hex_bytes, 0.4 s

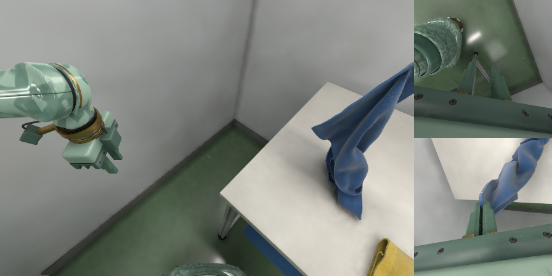R 398 155 290, 31 89 33, -60 46 -66, 3. L -223 366 211, 0 100 1, 0 -1 100, 26. Base. Head 0 52. Camera 1321, 0 79 62, 100 0 0

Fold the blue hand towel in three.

85D7C668C87D80B840FFF800800800800800800C40800800800800800
